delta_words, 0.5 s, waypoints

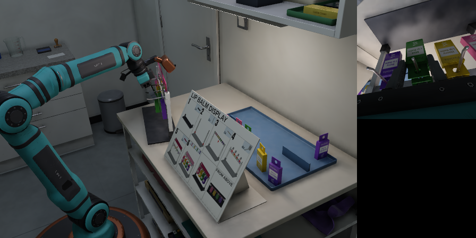R -165 634 1372, 34 94 6, -17 0 99, 45. Base. Camera 809, -4 49 87, 100 8 0

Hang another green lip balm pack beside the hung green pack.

R tipaway 0 open 8 B500500500
